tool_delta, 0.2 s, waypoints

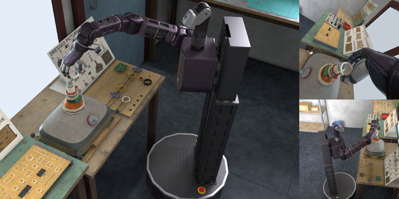R -297 995 1173, -3 100 1, -78 -1 -62, 41, tips 12 12 105, 18 65 105, 3 67 105, -11 68 102, -23 62 92. Base. Camera 2067, 2 70 72, 100 -3 0

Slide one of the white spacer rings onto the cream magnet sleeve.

R501524509500499509486t501505500i500497500m500499500r500499500l500501500 B500500500
